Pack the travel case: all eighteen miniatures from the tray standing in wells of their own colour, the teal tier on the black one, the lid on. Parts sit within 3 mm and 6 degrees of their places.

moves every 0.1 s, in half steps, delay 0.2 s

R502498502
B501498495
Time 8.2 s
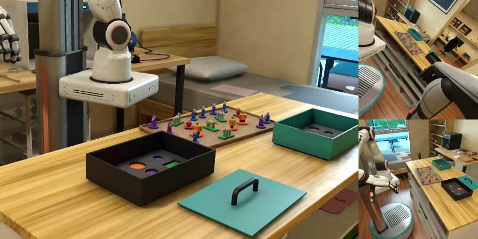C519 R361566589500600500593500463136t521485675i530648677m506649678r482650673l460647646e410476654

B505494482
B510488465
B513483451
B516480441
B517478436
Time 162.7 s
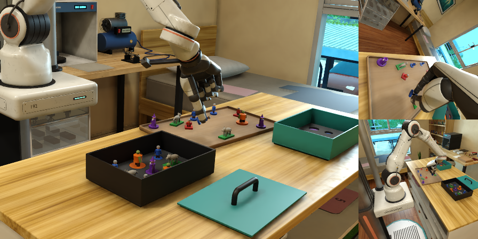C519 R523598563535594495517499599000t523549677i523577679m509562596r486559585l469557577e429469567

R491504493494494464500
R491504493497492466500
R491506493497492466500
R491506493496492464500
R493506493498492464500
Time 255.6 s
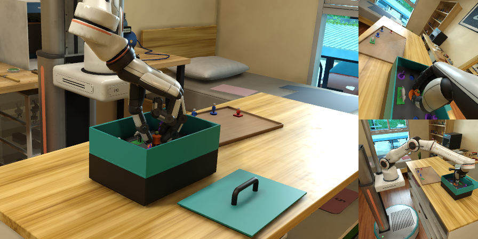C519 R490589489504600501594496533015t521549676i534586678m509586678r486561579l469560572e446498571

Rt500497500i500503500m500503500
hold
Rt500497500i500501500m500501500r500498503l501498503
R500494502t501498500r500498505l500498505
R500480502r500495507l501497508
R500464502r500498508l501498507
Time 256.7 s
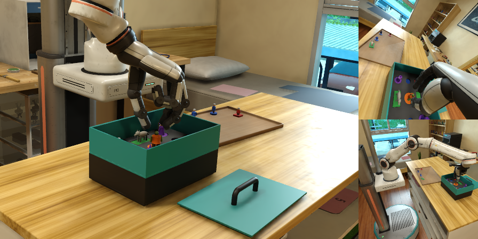C519 R490578490504600501594496533025t521544676i534589678m509590678r486558590l469557581e446494573

R520486592500496500500l500499502
R522498600502494500500
R522504600502494500500
R522510600
R522512602502496500500
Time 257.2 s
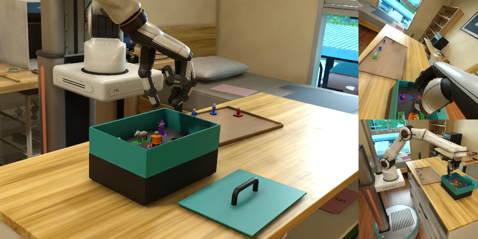C519 R495572509504600501593496536025t521544676i534590678m509590678r486557593l469555584e447477588

R522514604502494500500
R522514602502494500500
R522514602502496500500
R520514600502496498500
R521512598502494498500
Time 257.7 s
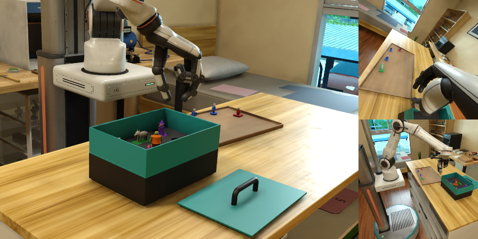C519 R502576537504600501592496540025t521544676i534590678m509590678r486557593l469555585e448465606

R521512598502494500500
R522514600502496500500
R522514600502496500500
R522514600502496500500
R522516600502494498500
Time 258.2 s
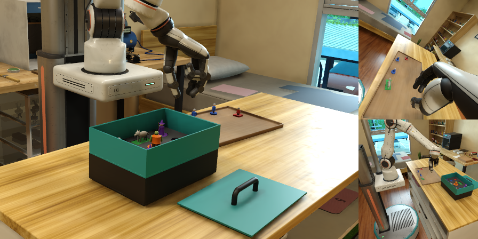C519 R508581564504600501590496544025t521544676i534590678m509590678r486557593l469555585e447458622

R521518596
R520522592502496498500
R517528580
R514534565502498498500
R508532541
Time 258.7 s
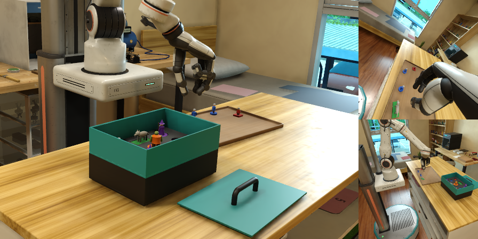C519 R515586591503600501588496548025t521544676i534590678m509590678r486557593l469555585e445455635

R505526521502498498500
R503516508
hold
hold
R498498498
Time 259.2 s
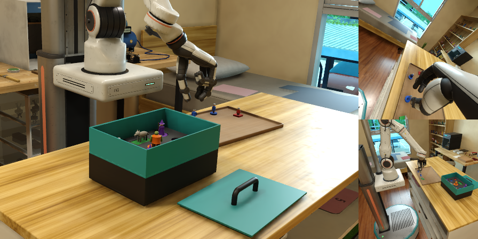C519 R517594601504600502587496549025t521544676i534590678m509590678r486557593l469555585e446455635

hold
hold
R498500498
hold
hold
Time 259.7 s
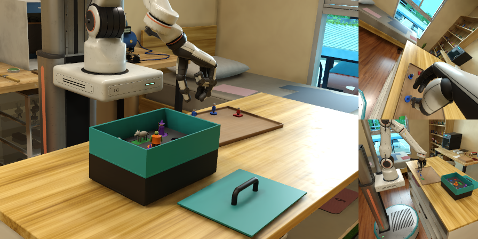C519 R517594601504600502587495549025t521544676i534590678m509590678r486557593l469555585e446455635

hold
R502516500
R502532500
R502544500
R500546500
R498538500500500500500
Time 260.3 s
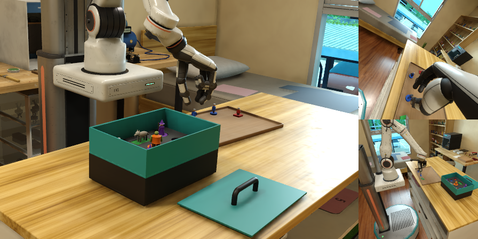C519 R517597601504600502587495549025t521544676i534590678m509590678r486557593l469555585e449456632

R498526500
R498512500
hold
hold
hold
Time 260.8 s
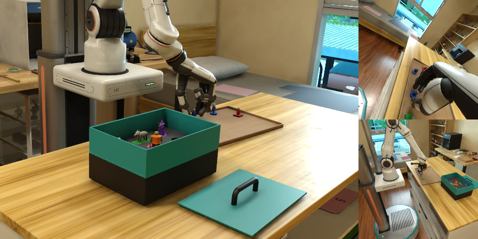C519 R518607601504600502587495549025t521544676i534590678m509590678r486557593l469555585e454459625

Rt500502500i500498500m500498500
Rt500504500i500496500m500495500
Rt500504500i500496500
Rt500504500i499495500m500495500
Rt500504500i499495500m500495500
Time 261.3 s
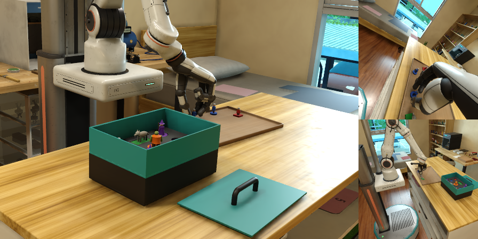C519 R517606601504600502587495549019t521546676i534587678m509587678r486557593l469555585e454458625

Rt500504500i500495500m500495500
Rt500504500i500495500m500495500
Rt500504500i500495500m500495500
Rt500504500i500495500m500495500
Rt500499500i500499500m500495500
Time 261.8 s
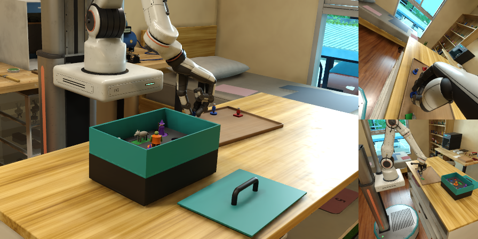C519 R517606601504600502587495549006t522552677i534580678m509579678r486557593l469555585e454458625

Rt500503499i500499499m500499499
Rt500507497i499497498m500499498r500500497l501501497
R500496500t500507498i499498499m500500499r500500496l501501496
R500482500i499497499r500500496
R498464498m499498499r500500496l501501496
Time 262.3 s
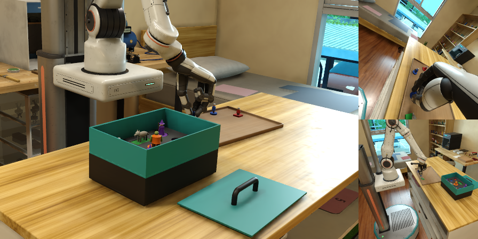C519 R517606601504600502587495549003t521554676i534578678m509577678r486557592l470556583e454458625

R495444491500502500500r500500496
R490432477500504500500t501505499m500497499r500500496l500501497
R483428454500506500500i499496499r499501496l500501497
R476436435502508502500t501506498r499501496l500501497
R473452419502510502500l500501497
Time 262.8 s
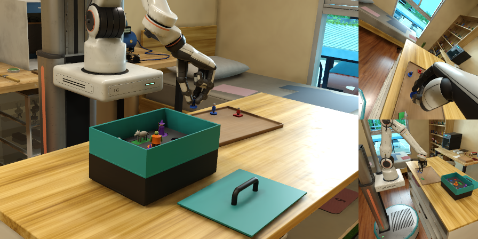C519 R516593597505600501588495547002t521554676i534578678m509577678r486557586l470557577e447456633

R471462407500510502500t501507498i499495499r500501497l500501497
R471472403500510502500
R473478401500512502500r500502498l500501498
R477480402500512502500
R480480400498512502500
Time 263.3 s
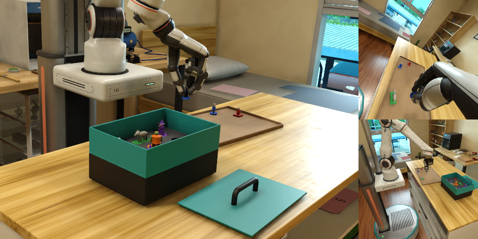C519 R509581574505600502592495539002t522554676i534578679m509577678r486559581l469559573e445456631

R484480399498510502500m499497499r499502499
R486480399498510500500
R488482399498510500500
R491482400498510500500
R495482400498510500500
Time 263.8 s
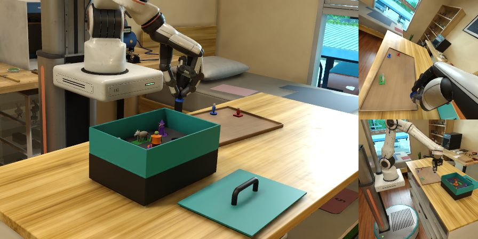C519 R504576547505600502595495530002t521554676i534578679m508576678r485561580l469560572e446460617

R497482399498510500500
R497484399498510500500
R499484401498510500500
R499490413498508500500
R499496427496506501500
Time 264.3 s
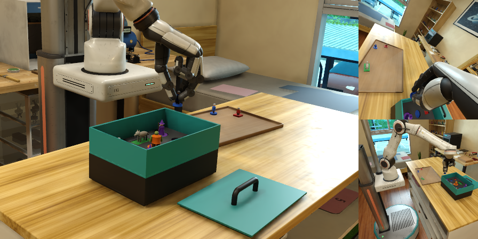C519 R502572519505600502598495521001t521554676i534578679m508576678r485561580l469560572e448468600

R500504447496506501500
R501508467
R500506486
hold
hold
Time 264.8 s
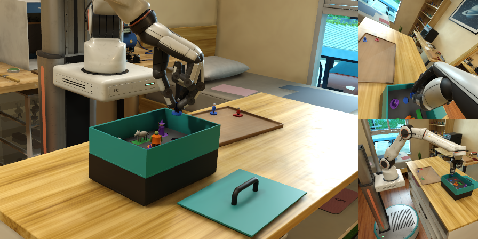C519 R502572503504600502599496517001t521554676i534578679m508576678r485561580l469560572e449477588

hold
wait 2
R501498504
R501498506
hold
hold
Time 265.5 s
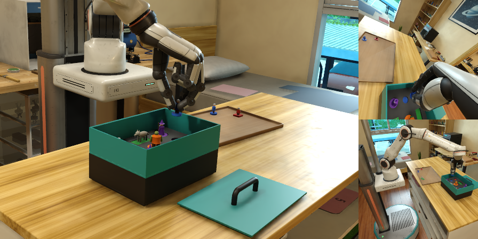C519 R502572503504600501599496516001t521554676i534578679m508576678r485561580l469560572e449477588

Rt500507498i499494497m501499499
hold
R500504502502500498500
R500518500505500495500
R500536500
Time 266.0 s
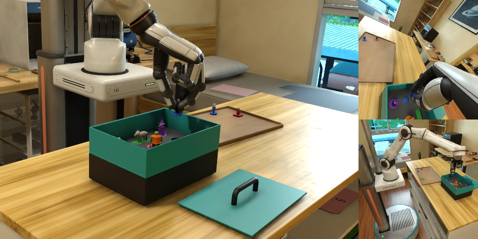C519 R502572503504600501599496516001t521554676i534577678m509576677r485561580l469560572e449477588

R498550500504500497500
R500550502
R498542502
R499528504
R499520504
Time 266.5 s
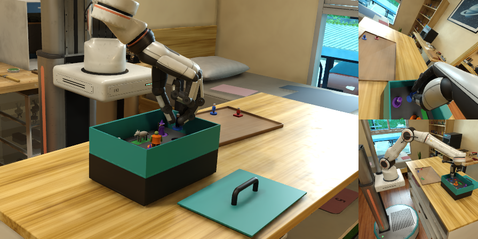C519 R502583503507600505598492516002t521554676i534577678m509577677r485561580l469560572e449482583

R500512502
R500510502
R500508502
hold
Rt502507498i499496499
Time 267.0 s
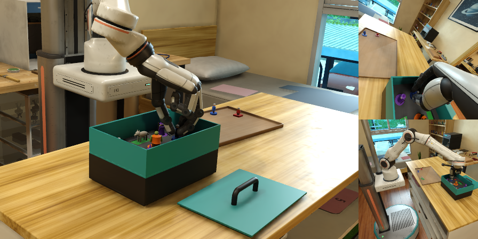C519 R502589503507600504598492516001t521554676i534577677m509576677r485561580l469560572e449484582

hold
hold
R499484504
R499464504
R500440502498500500500
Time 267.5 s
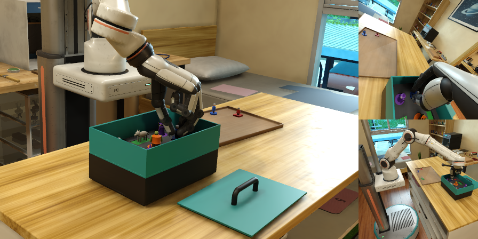C519 R502589503507600504598492516001t521554676i534577678m509576677r485561580l469560572e449484582

R501428504
R499438504496500503500
R499456504495500505500
R499478504
hold
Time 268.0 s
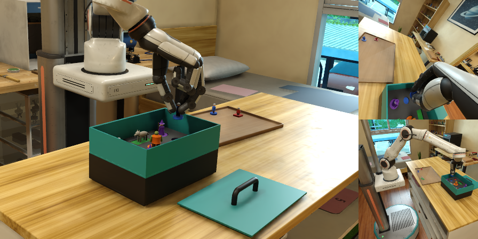C519 R502574503506600502598494516002t521554676i534577678m509576677r485561580l469560572e449479587

hold
hold
hold
R500506500506500501500t503507498
R501520496512500502500
R501542494514500502500
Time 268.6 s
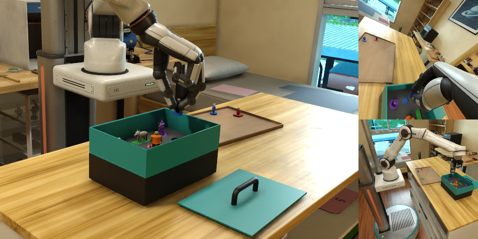C519 R502572503505600501599495516002t521554676i534577678m509576677r485561580l469560572e449477588

R501556496512500502500
R500556498508500501500
R498546502
R498528502
R498516502
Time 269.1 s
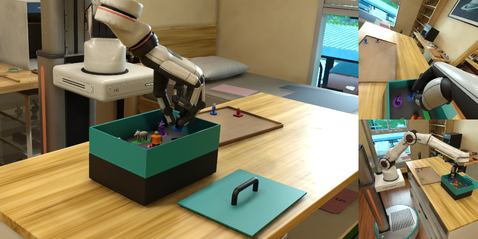C519 R502584502503599513599495516002t522554676i534578678m509576677r485561580l469560572e450487579

R500506502
R500500502
R500498500
R500498498498500500500
R500500502494500499500
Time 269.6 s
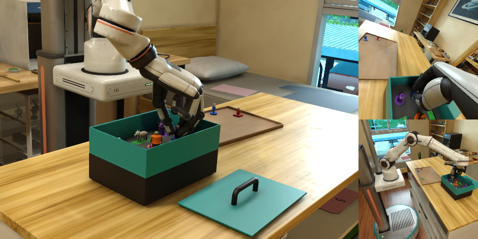C519 R502589502503599512599495516002t522554676i534578678m509576677r485561580l469560572e450489578

R499500506490500498500
R498502510486500498500t502506498m499499500
R498502510486500498500t501504499i498496499r500499501l501499501
R500500510490500500500t501505499r500499502l501499502
Rt501504499
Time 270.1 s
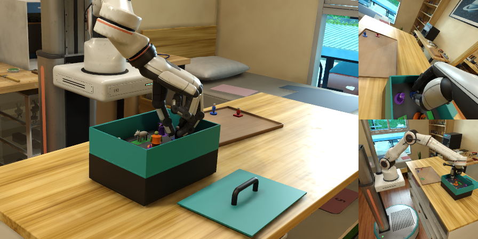C519 R502589502504600506599495516002t522554676i534578678m509576677r485561580l469560572e450485581

R498498502i499495498r500500502l501499502
hold
hold
hold
Rt501503499i500498499
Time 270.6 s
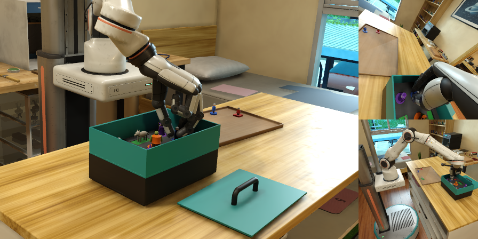C519 R502590503504600501599496517002t522554676i533578678m508576678r485560583l469558575e450483583

Rt500500501i500500501
Rt500499500i500501500m500501500
Rt500498500i499501500m500502500
R500498502t500498499i500502499m500503500
Rt500497500i500503500m500504500
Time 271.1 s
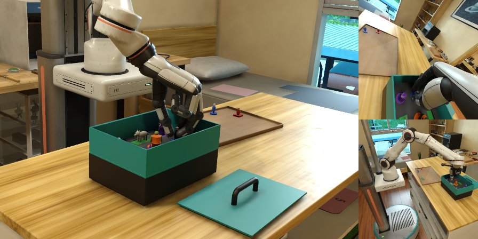C519 R502590503504600501599496517003t522553677i534579679m508576678r486560583l469558575e450483583

Rt500492500i500509500m500511500r500499503l500499502
Ri500509500m500510500r500501505l500500504
Rr500498508l500499505
Ri500502500l500500504
Rr500498505
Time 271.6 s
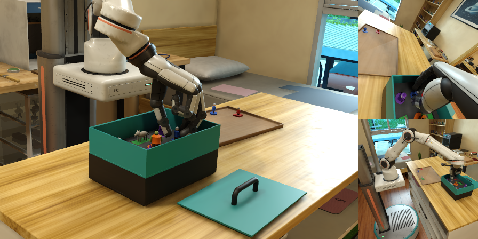C519 R502590503504600501599496517020t521546677i534587678m508587677r486560585l469557577e450483583

Rl501500502
R498488502r500499502l501500502
R498470502
R505454505500502498500l501499502
R512444510
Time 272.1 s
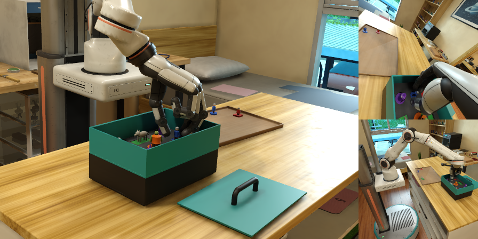C519 R502589503504600501599496517024t521544677i534589678m508589678r486558593l469557582e450482583

R530446522501506496500
R556458536502510490500l500499501
R572476549502514488500
R580488558500516486500
R581498564500518486500l501500500
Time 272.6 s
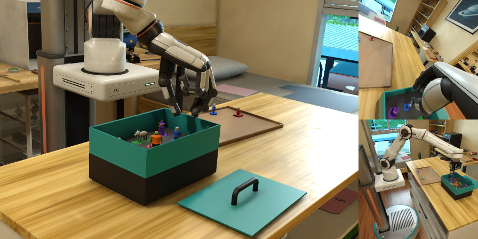C519 R510576507509600502599491512024t521544677i534589678m508589678r486557594l470556584e450476590

R577504569500518486500
R576508575500518484500
R573510580500518484500
R563512583500518486500
R556512588498518488500
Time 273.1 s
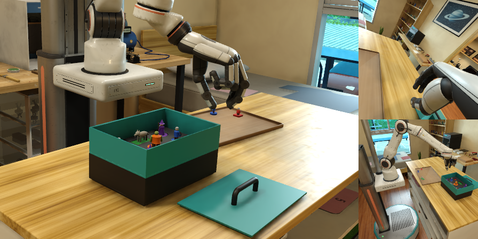C519 R533576524521598499598479495024t521544677i534589678m508589678r486557594l470555584e454467604

R549512596498518490500
R540510599498516490500
R534510604499516492500
R526510603497516494500
R520510602499514496500
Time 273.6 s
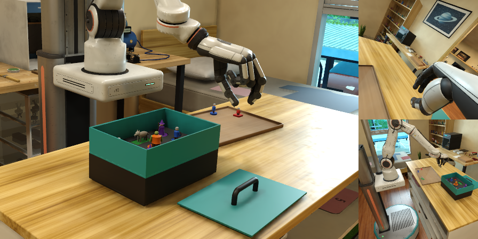C519 R549579548531595493593469479024t521544677i534589678m508589678r486557594l470555584e455460619

R515508599499512496500
R512508593499512496500
R507508586500512498500
R505506582502510500500
R503506572502508502500
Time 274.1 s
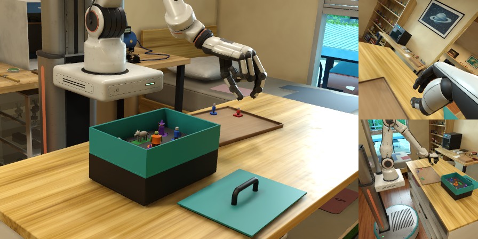C519 R555582575533594487588465467024t521544677i534589678m508589678r486557594l470555584e452456634

R503508568503508506500
R502508564505508509500
R503506558505508509500
R502506550505506509500
R501506542506504511500
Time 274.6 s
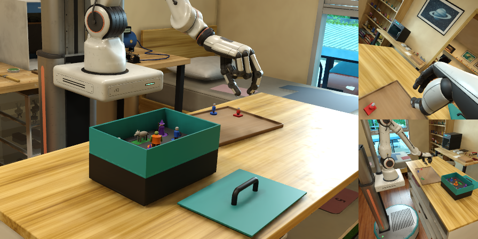C519 R557584595528595486585469458024t521544677i534589678m508589678r486557594l470555584e448455642

R502506536506504511500
R502506536507504509500
R500506538507504509500
R500508536506504511500
R502514536506504513500
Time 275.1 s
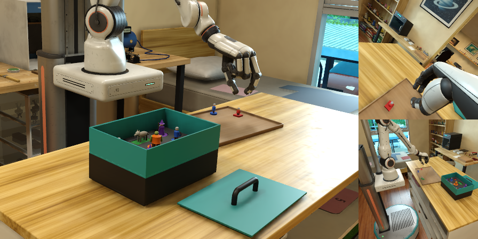C519 R557587607518598490585480452024t522544677i534589678m508589678r486557594l470555584e447455644

R502516538508504513500
R500518536508504511500
R498522527505504509500
R498526514505502505500
R499514506
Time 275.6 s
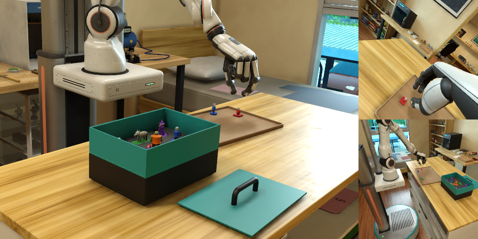C519 R557591618507600496585492448024t521544677i534589678m508589678r486557594l470555584e451455645

hold
R498498498500500500500
hold
R498498498
hold
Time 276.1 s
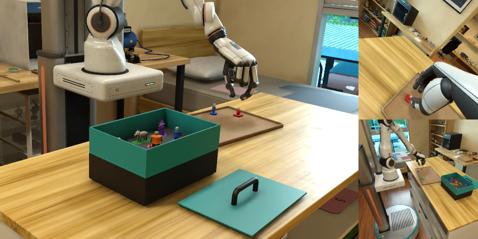C519 R557595621504600498584495447024t521544677i534589678m508589678r486557594l470555584e455456645

hold
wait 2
R498500498
R497500496
hold
hold
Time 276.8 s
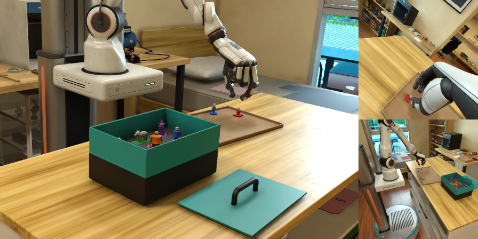C519 R557595620504600498584495447024t521544677i534589678m508589678r486557594l470555584e455456645

R500514498500498500500
R501530496500496500500
R501542496500496500500
R500544498
R498538500
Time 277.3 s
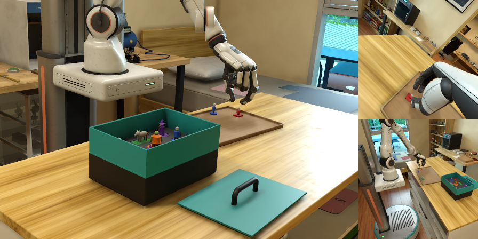C519 R557600620503600498585496448024t521544677i534589678m508589678r486557594l470555584e458456644

R498526500
R498512500
hold
hold
Rt500503500i500497500m501498500
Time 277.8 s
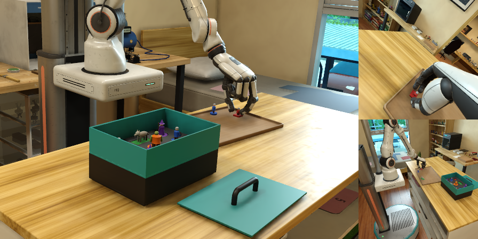C519 R557607620504600498586496449024t521544677i534589678m508589678r486557594l470555584e467459643

Rt500505500i500495500m501496500
Ri500494500m500496500
Rt500504500i500494500m500496500
Rt500504500i500494500m500496500
Rt500504500i500494500m500496500
Rt500504500i500494500m500495500
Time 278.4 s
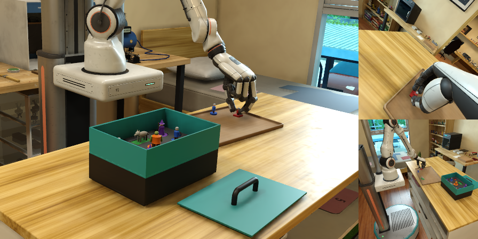C519 R557607620504600498586495449014t522549677i534583678m509585678r486557594l470555584e466459643

Rt500504500i500494499m500495500
Rt500501499i500498499m499500500
Rt500505498i499498499m500499499r500501498l500501499
R498496498t500508497i499498499m500498498r500500496l501500496
R496480499t500507498r500500496l501501496
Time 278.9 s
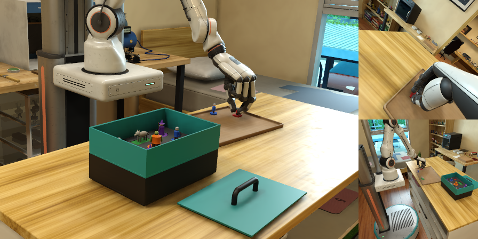C519 R557607620504600497586495449005t522551677i534576678m509580678r486557594l470555584e466459643

R493462495500502500500t501505499r500500496l501501496
R479450479500510500500r500500496l501501496
R461448459500520500500r500501496l500501497
R444450440500530500500r500501496l500501497
R434458429500536500500t501506498r500501496l500501497
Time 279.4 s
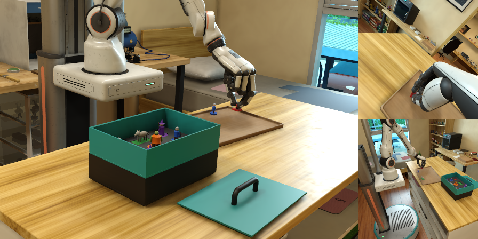C519 R556600618504600497584495446004t522553676i534576678m509581678r486557588l470557579e459457644

R433470423500536502500t501507498i499497499m500497499r500501496l500501497
R435474421500536502500m500496499l500501497
R438476416498538502500r499501497
R442478414498538502500r499502498l500501498
R448480411498538502500
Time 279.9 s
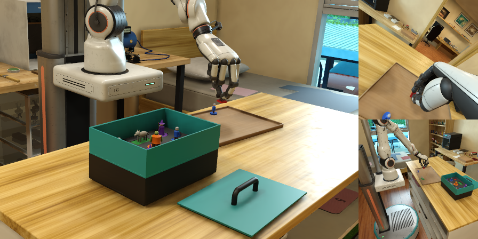C519 R539589599504600498563496422004t522553676i534576678m509581678r486558582l469558574e441454646

R449478405496540503500
R454476402497538505500m499496498r500502499
R460478399498538502500
R468478398498536502500
R469478393496536503500
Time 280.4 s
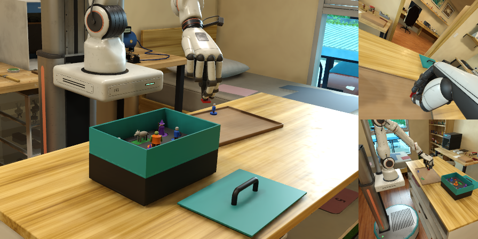C519 R524584575502600497531496405004t522553676i534576678m509580678r486560580l469559572e439454646

R475478393496536503500
R480478394496536503500
R483478391496534503500
R487480391496532503500
R489480388496534501500
